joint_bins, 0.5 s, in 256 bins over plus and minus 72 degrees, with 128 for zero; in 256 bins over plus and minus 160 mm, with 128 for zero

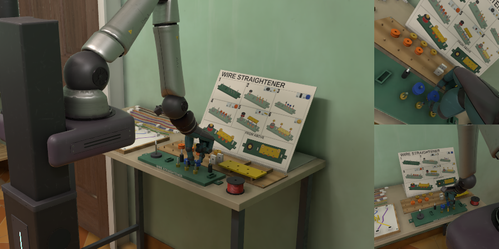R joints -4 52 -11 128 -15 -38 15, 450 -17 38, 0 0 -100, 100 1 0, 11, tips 15 28 124, 15 64 126, 7 44 65, -10 42 58, -22 41 52. Torso joints 767. Base. Camera -634 -1068 632, 67 68 -30, 71 -70 0

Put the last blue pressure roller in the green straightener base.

128 128 128 128 128 128 128 0 128 124 128 128 131 129 128 128 128 128 128 128 128 128 128 128 128 128 128
